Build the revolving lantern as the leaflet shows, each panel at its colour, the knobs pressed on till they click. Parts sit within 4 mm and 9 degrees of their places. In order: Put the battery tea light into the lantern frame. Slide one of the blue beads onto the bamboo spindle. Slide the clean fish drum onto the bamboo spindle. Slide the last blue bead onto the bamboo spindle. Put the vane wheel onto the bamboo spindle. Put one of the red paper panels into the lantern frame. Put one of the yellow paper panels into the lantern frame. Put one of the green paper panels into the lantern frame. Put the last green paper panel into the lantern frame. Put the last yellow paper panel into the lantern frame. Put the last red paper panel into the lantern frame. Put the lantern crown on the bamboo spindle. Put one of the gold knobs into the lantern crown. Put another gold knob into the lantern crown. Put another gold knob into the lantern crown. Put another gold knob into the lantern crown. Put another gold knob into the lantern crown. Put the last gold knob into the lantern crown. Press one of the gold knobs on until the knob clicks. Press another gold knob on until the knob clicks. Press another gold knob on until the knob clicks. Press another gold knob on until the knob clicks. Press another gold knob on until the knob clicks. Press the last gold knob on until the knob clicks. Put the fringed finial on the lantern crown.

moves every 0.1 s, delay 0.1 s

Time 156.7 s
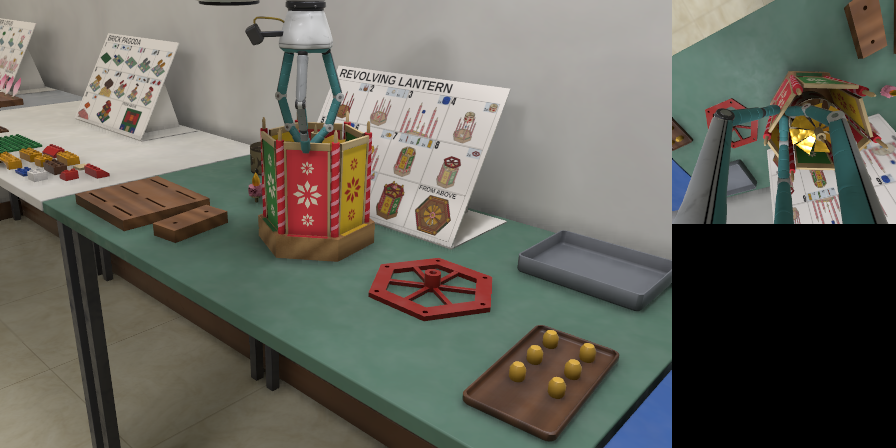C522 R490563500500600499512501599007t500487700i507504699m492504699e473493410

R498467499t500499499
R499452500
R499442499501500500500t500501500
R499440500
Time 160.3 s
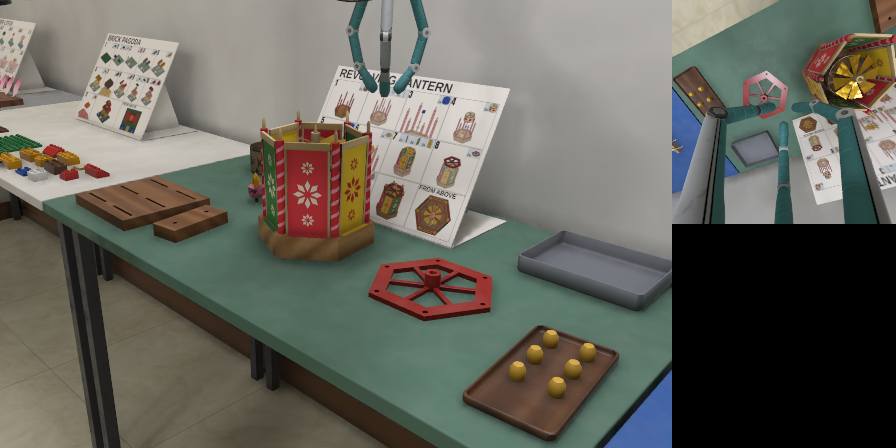C522 R519538483500600500511500599034t500476699i520511699m480511700e503490397

R515549489
R518556487
R519560486500499499500
R519561486
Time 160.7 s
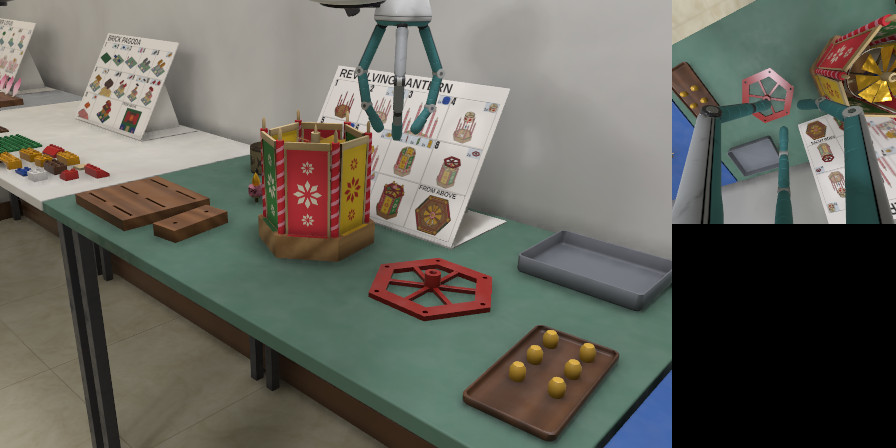C522 R524554480499600500511500599046t500471700i526515699m474514700e501492392

R519561486
R519561486500499500500
R519561486
R519560487501498499500
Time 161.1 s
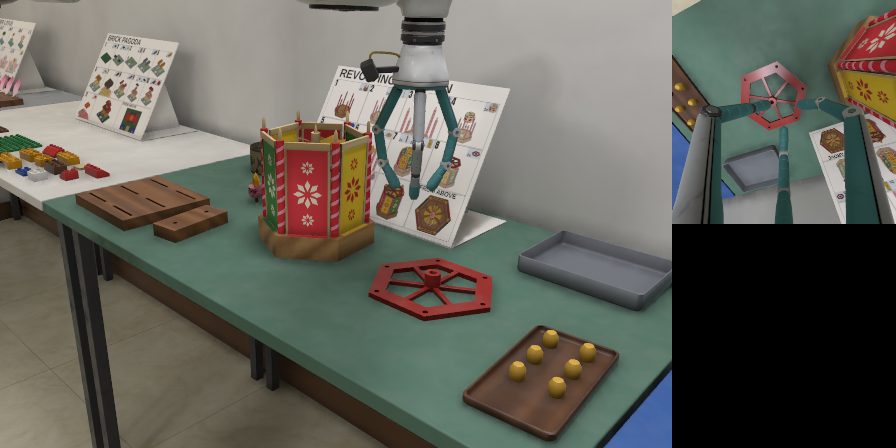C522 R531575476499600499509501600046t500471700i526515699m474515700e500493389

R517557488
R515552489
R511540492
R506528494
